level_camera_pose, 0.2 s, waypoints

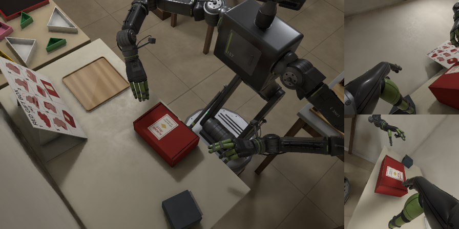R -81 1020 752, 4 99 -12, 37 -12 -92, 96, tips 15 -12 123, 21 106 124, 4 106 125, -12 107 122, -28 104 102. L 222 1009 448, -84 50 -22, 49 87 12, 96, tips 15 12 123, 24 -106 124, 7 -106 126, -10 -40 66, -22 -39 60. Base. Camera 1171, 4 85 52, 100 -5 0
R480755438504599488537488408096t500500500i500500500m500500500r500500500l500500500 L556752362416550478549587512096t500500500i500500500m500500500r500500500l500500500 B500500500

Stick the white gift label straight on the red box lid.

R471754446504599485527484405096t500500499i500499500r500499500l499500500 L557751361416550477549587512096r500500499
